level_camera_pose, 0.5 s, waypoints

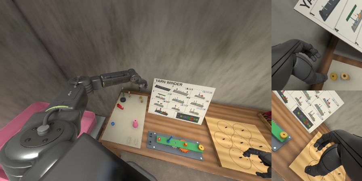R 493 489 43, 0 100 0, 8 0 100, 48, tips 13 9 105, 20 70 105, 6 70 105, -9 34 55, -18 33 50. L 57 532 536, 0 100 -1, -74 0 -67, 39, tips 13 -13 104, 20 -65 105, 5 -65 106, -8 -34 55, -18 -33 50. Base. Camera 700, 0 72 70, 100 0 0
R623622261500600500508500600048t500500500i500500500m500500500r500500500l500500500 L514633384500600499426500433039t500500500i500500500m500500500r500500500l500500500 B500500500

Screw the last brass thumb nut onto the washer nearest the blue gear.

Ri500499500m500499500 L512661392500600500432500427039r500500499
